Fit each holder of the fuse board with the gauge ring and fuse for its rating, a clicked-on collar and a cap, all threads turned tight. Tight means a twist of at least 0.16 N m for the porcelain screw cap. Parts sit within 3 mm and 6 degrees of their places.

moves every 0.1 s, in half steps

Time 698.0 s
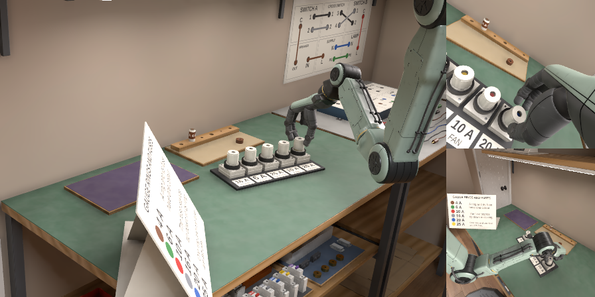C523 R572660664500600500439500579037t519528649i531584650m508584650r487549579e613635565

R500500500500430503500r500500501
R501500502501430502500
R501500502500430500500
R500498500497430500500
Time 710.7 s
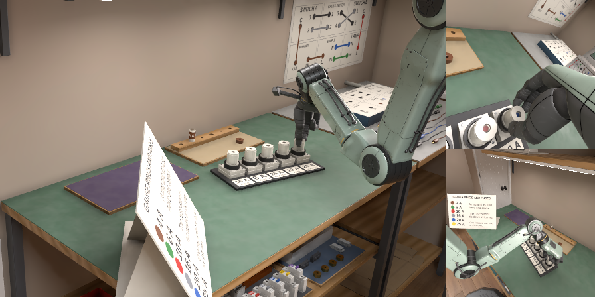C523 R572661664500600501531500595026t519533649i531577650m508577650r487548578e607634564

R500500500499564498500i498488497m499490497
R500500500500570500500t505521494m499489496r500500497
R503500498500560500500t510523493i498488496m499487495r500500497
R505500496499532498500t514526493i497488496m499485494r500500497
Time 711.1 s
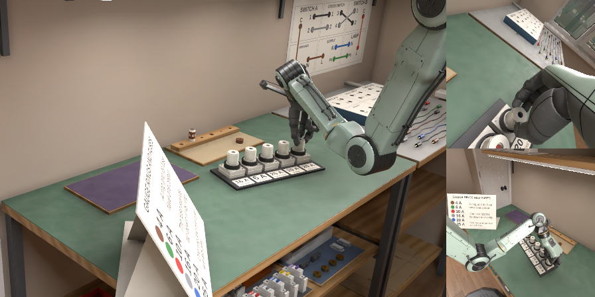C523 R571661665500600501568499574023t510534647i531574650m508578650r487548574e599632572

Rt517527492m499483493r500501497
Rt519527492r500501497
Rt520527492i497489496r500501497
Rt513516496i498493497m499490496r500500499
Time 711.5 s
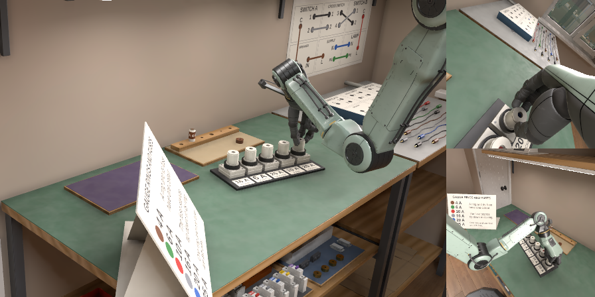C523 R571661665500600501573499568022t509535647i532573650m509578650r487549570e599631573

Rt502503500i500499500m500498500r500499501
Rt500499500i500501500m499500500r500499502
Rt500499500m500501500
R503500498i499500500
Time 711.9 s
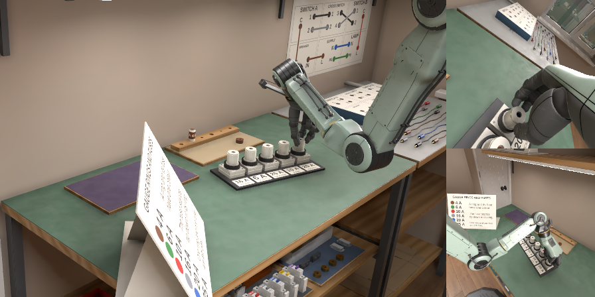C523 R572661665500600501574499568026t509533648i533576650m508579650r487548571e599631573

Rt500499500i499500500m500502500
Rt500496500i499503500m500504500
Rt505492500i499510499m500507499r500500504
Rt508494501i499511499m500505500r500500506
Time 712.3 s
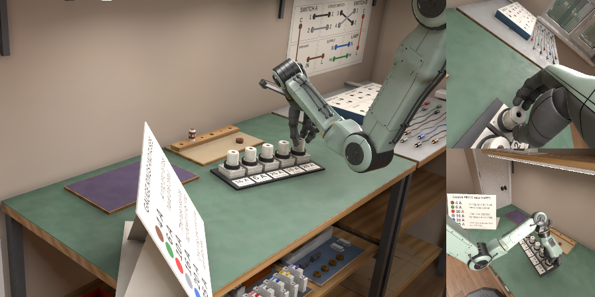C523 R572661664500600500574499567037t512527648i532582650m509585650r487548574e599631573

Rt508498501i499507500m500502500r500500506
Rt505501501i499501501r500500504
hold
Rt502500500
Rr500500501
